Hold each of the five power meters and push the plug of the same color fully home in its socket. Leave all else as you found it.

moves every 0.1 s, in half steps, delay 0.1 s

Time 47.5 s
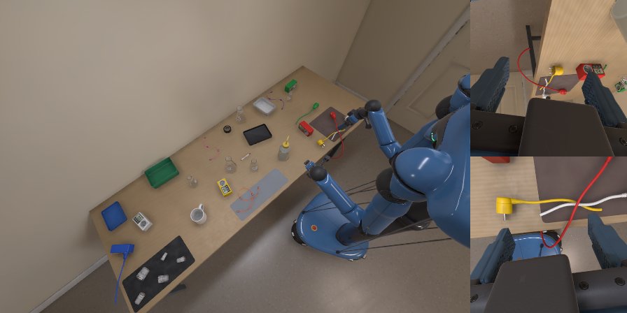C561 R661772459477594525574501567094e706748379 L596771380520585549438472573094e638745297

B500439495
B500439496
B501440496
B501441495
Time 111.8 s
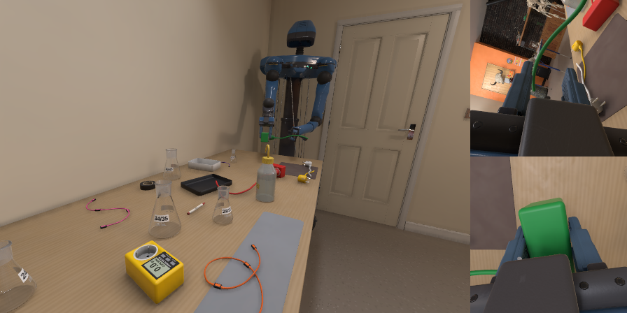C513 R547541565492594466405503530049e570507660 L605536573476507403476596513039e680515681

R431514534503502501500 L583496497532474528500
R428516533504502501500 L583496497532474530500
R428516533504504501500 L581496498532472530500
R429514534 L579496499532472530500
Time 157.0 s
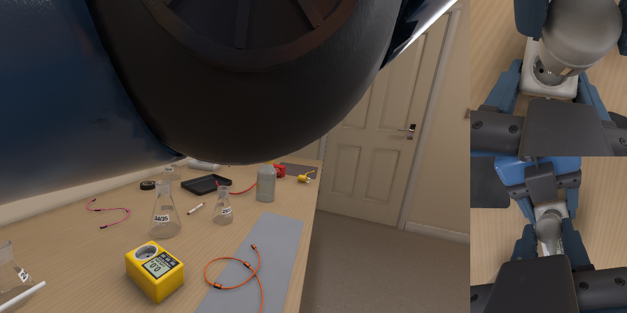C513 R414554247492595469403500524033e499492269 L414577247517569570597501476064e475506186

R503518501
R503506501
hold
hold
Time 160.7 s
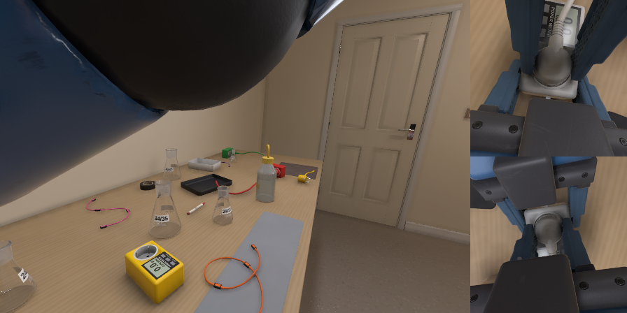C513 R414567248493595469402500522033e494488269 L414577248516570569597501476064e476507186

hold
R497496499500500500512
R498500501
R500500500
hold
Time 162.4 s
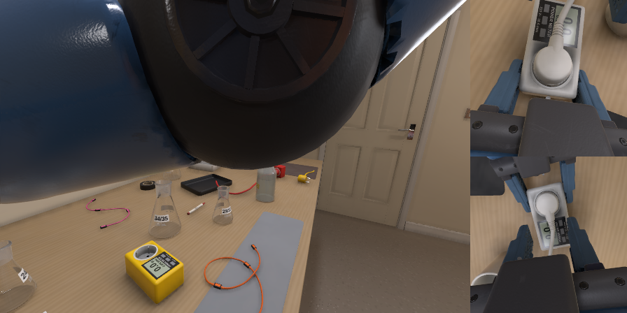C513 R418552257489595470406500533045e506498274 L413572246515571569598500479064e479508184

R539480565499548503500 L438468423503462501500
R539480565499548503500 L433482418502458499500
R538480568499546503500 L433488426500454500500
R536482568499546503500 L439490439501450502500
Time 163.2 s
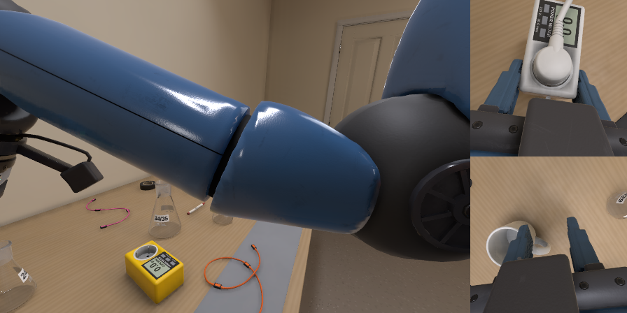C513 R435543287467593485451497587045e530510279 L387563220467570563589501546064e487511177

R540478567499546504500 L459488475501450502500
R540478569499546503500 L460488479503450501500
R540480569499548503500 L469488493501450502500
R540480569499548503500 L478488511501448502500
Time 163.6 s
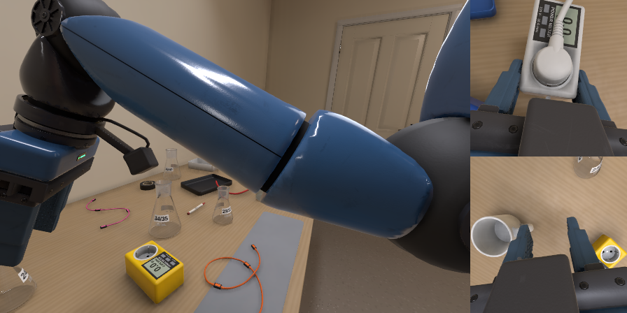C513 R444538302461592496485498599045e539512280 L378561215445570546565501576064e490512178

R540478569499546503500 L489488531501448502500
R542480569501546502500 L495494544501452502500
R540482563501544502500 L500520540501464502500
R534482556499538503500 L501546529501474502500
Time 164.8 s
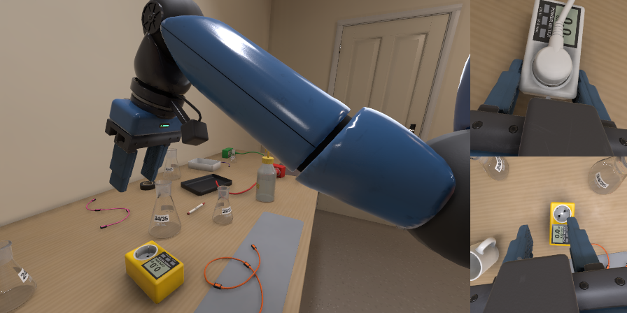C513 R459530326462591518543500590045e544513281 L376578224429569516524502597064e487511186

L501508497
hold
hold
hold
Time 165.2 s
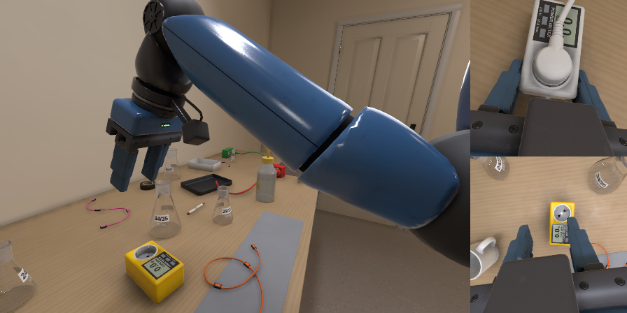C513 R460530326462591518543500590045e544513281 L376578224429569517524501597064e487511186

hold
L500500500500500500500
hold
hold
hold
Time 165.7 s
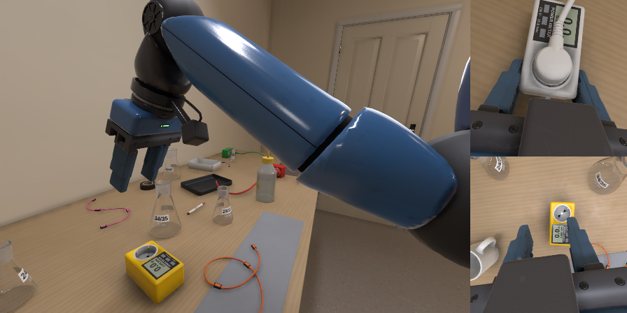C513 R459531326462591518543500590045e544513281 L376578224430569517524501597064e487511186

L500498500500500500500
hold
L500498500
hold
L500498500501500502512
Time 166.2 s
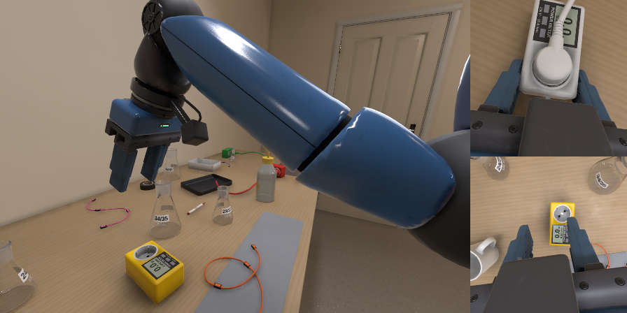C513 R459530326462591518543500590045e544513281 L376578224430569517524501597064e487511186

hold
hold
hold
hold
hold
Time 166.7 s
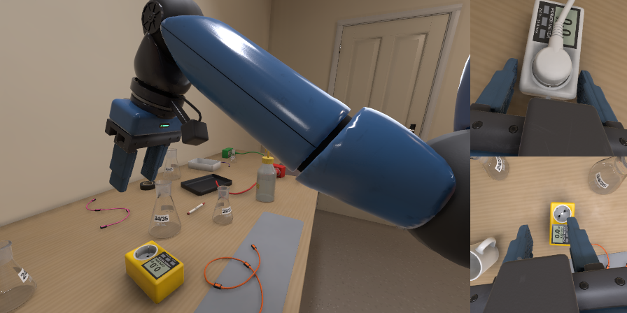C513 R459530326462591518543500590045e544513281 L376577225430569517524501597076e487511186

hold
hold
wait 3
L508496498
L519490494
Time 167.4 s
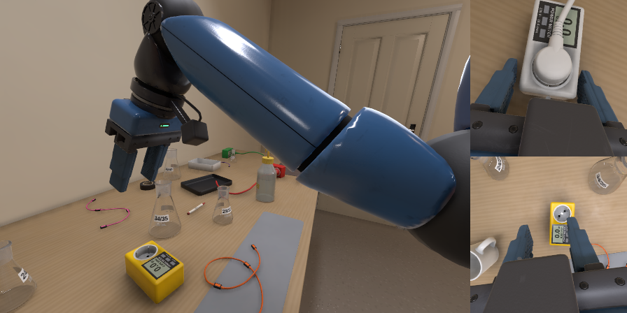C513 R459531326462591518543500590045e544513281 L376577224430569517524501597076e488511185

L529468493
L535438491
L529424493
L520424496
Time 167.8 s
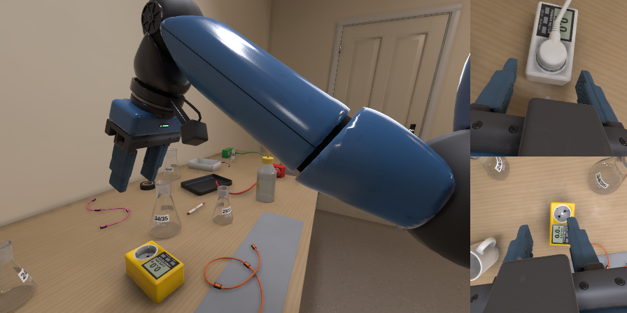C513 R459530326462591518543500590045e544513281 L383566222429569517524501597076e497513182

L510432499
L506440500
L504460501
L502482499
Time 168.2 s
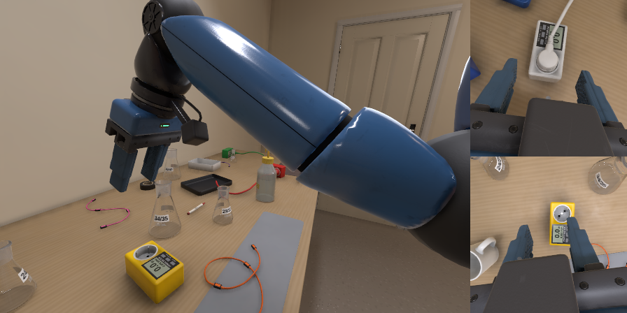C513 R459531326462591518543500590045e544513281 L385553222430569517524501597076e500514181

hold
hold
R503500503500500500540 L501500502498500501518
R519502515500500500540 L505498509497504497500
R540506529499502498540 L513494515495508491500
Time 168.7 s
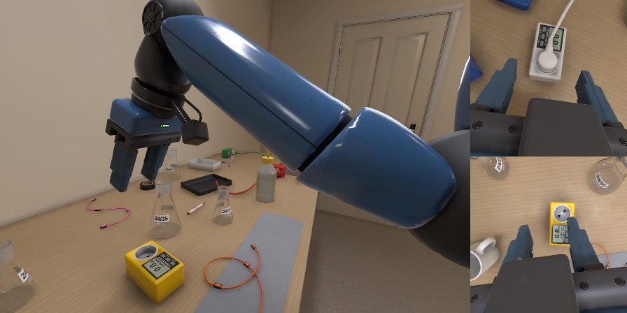C513 R460531327462591518543500590045e545514281 L385553223430569517525502597076e500514181

R563508548497504497540 L520490523491514486500
R579510559497504497539 L525490528489516485500
R586512561497506497500 L528490529488518483500
R586512561496506495500 L528490531488518481500
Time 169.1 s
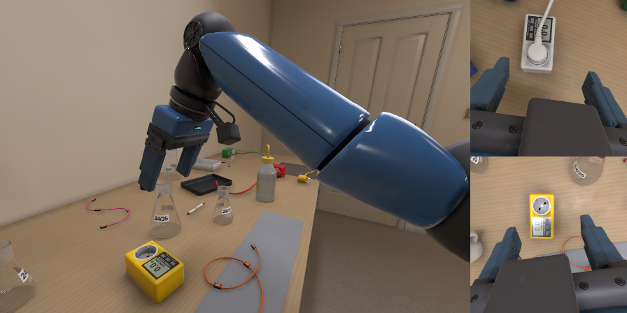C513 R475533338464592517546501589091e551514280 L390551228439577518535505593094e497513183

R585512564496506495500 L526490530488518481500
R585512564496506495500 L526490530488518481500
R584512562496506495500 L528490529488518481500
R585512564496506495500 L528490529488518483500
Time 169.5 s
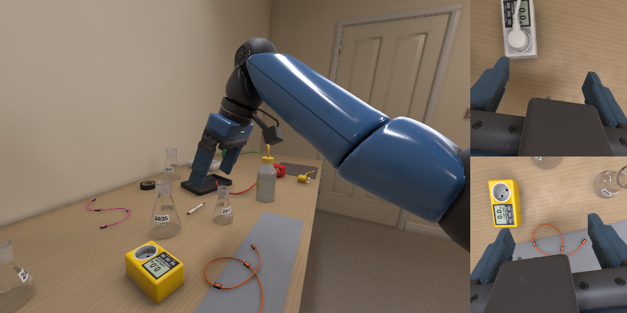C513 R494535351468593516549502587094e553514282 L396549234453587518549508587094e492512187

R585512564496506495500 L528490529488518483500
R587512563498506494500 L527488527488518481500
R585512564498504494500 L527488527488518481500
R585512564496506495500 L527488527488518481500
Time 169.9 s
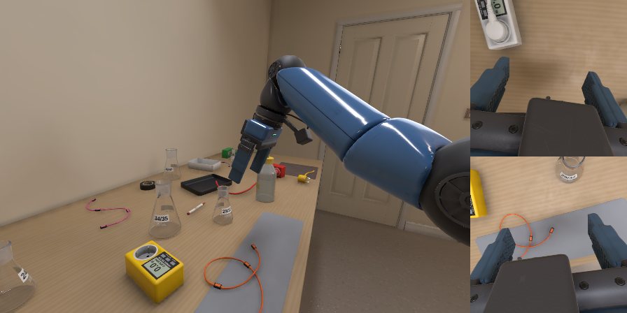C513 R513538365471595514553503585094e554514288 L402546240468594515562508578094e487510191

R585512564496506495500 L528488529488518481500
R584510562496506495500 L528488529488518481500
R585510564496506495500 L529488527488518481500
R584512562498506494500 L527488525490518482500
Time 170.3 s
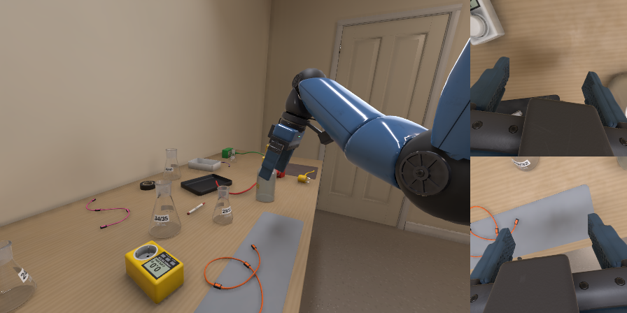C513 R532541378474596512556505582094e556511298 L408544247483598509573506568094e481506198

R578510557498504494500 L524488524491516484500
R568508550499504496500 L523490520489514485500
R554506540499504496500 L517492516492510488500
R538504528 L512494511495508491500
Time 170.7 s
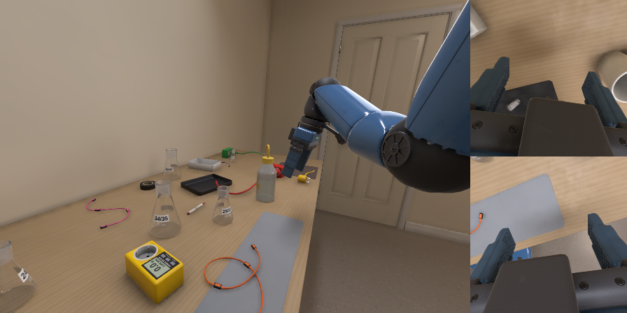C513 R548543390477597511559505581094e560508308 L414541252496600503581502559094e477503203

R519500515499502498500 L508496506
hold
R501500497 L499500498
hold
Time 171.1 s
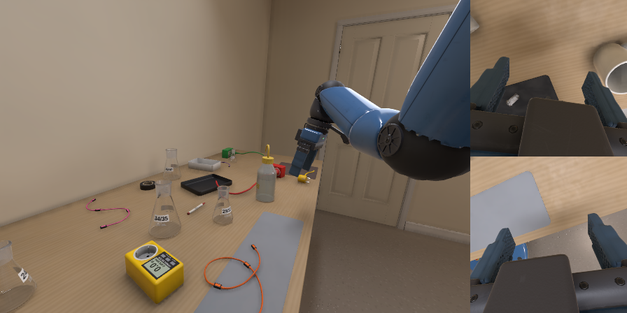C513 R552544393478597510560505580094e561507309 L415541253499600501582500557094e476502204

hold
hold
B500498500
B499494500
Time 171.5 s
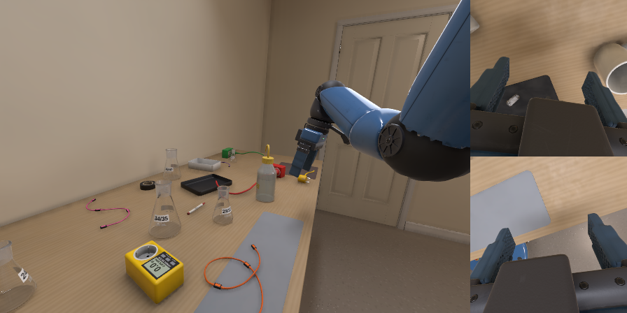C513 R552544393479597511560504580094e561507310 L415541253499600501582500557094e477502204

B498488500
B497481500
B497475500
B496469500
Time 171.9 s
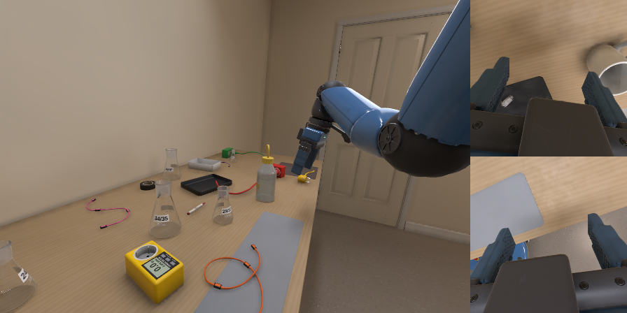C513 R556543399479597511560504580094e565507316 L419541259499600501582500557094e481502210

R501502504 B495464500
B494460500
B494457500
B494454500
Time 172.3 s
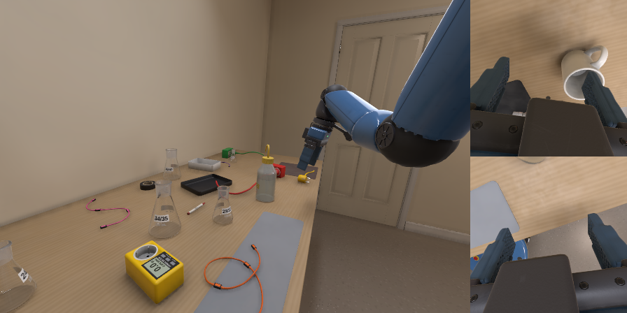C513 R566544414479597511560504580094e575507331 L429541274499600501582500557094e490502225

B493451500
B493450500
B493450500
B493450500
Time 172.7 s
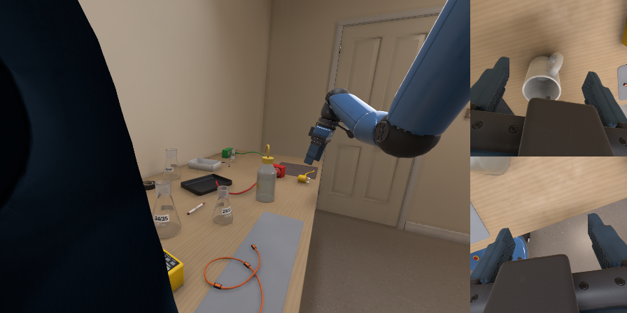C513 R578544433478597511560505580094e587507349 L441541292499600501582500557094e503502244

B493451500
B494454500
B494457500
B494461500
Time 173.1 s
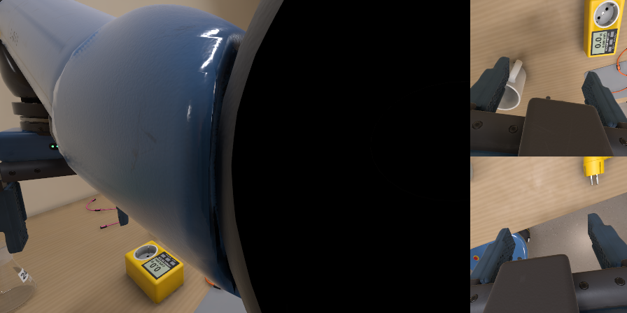C513 R590544450478597511560505580094e598507367 L453541310499600501582501557094e514502261

B495465500
B496470500
B497476500
B498482500
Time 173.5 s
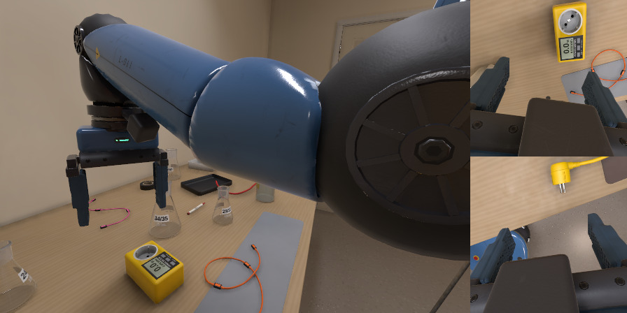C513 R597544462478597510560505580094e606507378 L460541322499600501582501557094e522502272

B499488500
hold
hold
hold
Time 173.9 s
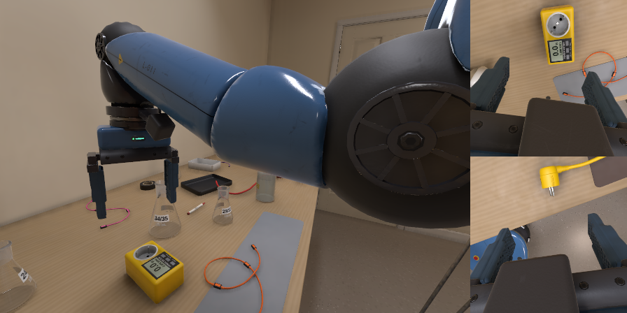C513 R599544464478597510560505580094e607507381 L462541324499600501582501557094e523502275

hold
hold
hold
hold
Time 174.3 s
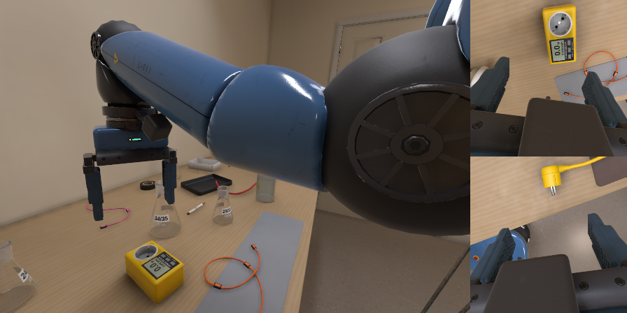C513 R598544464479597511560505580094e607507380 L462541324499600501582500557094e523502275

hold
hold
R491514505498500494500
R483534514494498487500
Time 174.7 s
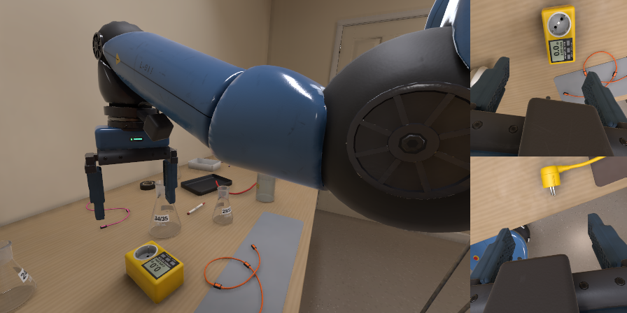C513 R598545464480598510560504580094e607507381 L462541324499600501582500557094e523502275

R475552522490498482500
R471562528489498476500
R468560527489496476500
R472552523492498480500
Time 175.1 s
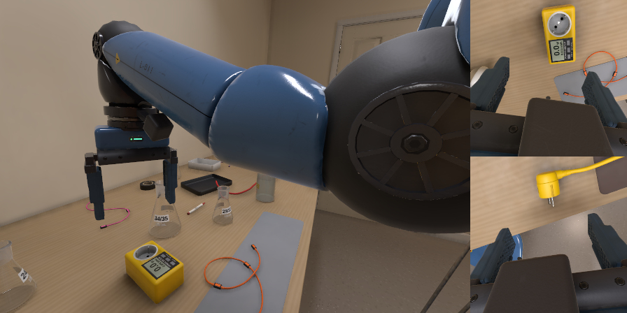C513 R592558470496600501559502581094e602502390 L462541324499600501582500557094e523502275

R480540517493498483500
R486526510495498489500
R494512506
hold
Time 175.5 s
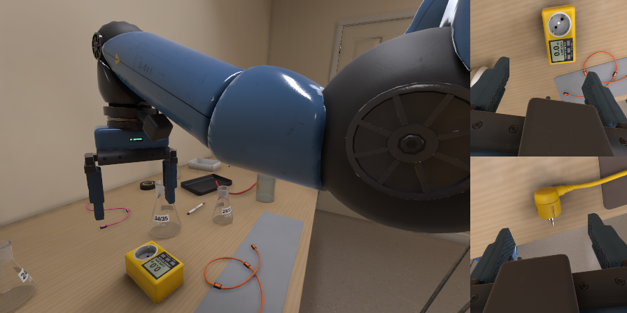C513 R588564473504600496558500582094e598498396 L462541324499600501582500557094e523502275

hold
hold
R500518500500502500460
R500538500501504497500
R502554499502504499500
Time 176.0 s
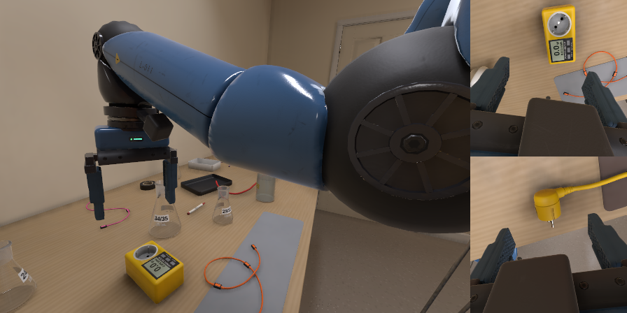C513 R588567473504600497559500581094e598497397 L462541324499600501582500557094e523502275

R502562499500504500500
R504550499
R502528499
R501512497
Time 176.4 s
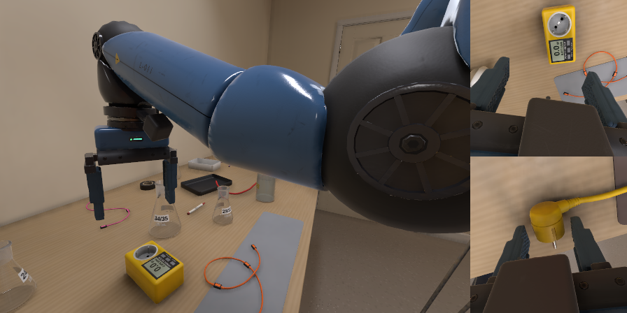C513 R589579473505600496561500580054e597495400 L462541324499600501582500557094e523502275

R499502498
hold
hold
R500500500500500500460
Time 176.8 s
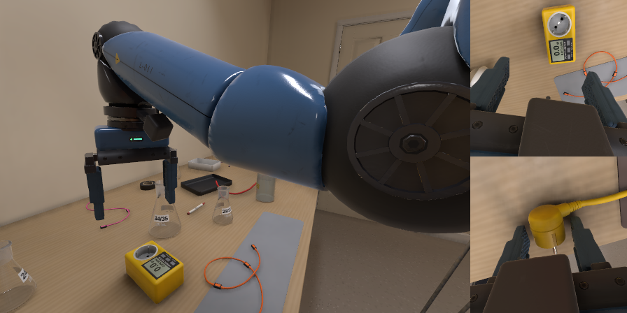C513 R589580472505600497561500580054e597495399 L462541324499600501582500557094e523502275

R500500500500500500460
R500498500500500500460
hold
R500500500500500500460
R500500500500500500464
